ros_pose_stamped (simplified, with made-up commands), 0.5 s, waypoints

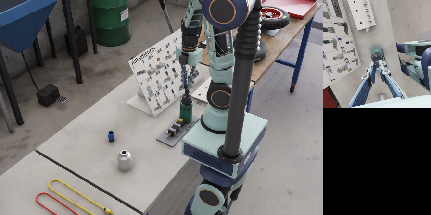R 282 -178 1044, 1 0 -100, -100 2 -1, 14. Base. Camera -408 1020 2029, 44 -64 -63, -83 -56 -1
pose: {position: {x: 0.2820, y: -0.1778, z: 1.0436}, orientation: {x: -0.701, y: 0.713, z: -0.002, w: 0.006}}
gripper: {position: 0.0137}
base: {forward: 0.0000, left: 0.0000, turn_left: 0.000}

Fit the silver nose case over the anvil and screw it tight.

pose: {position: {x: 0.2825, y: -0.1769, z: 1.0519}, orientation: {x: -0.701, y: 0.713, z: -0.002, w: 0.005}}
gripper: {position: 0.0639}
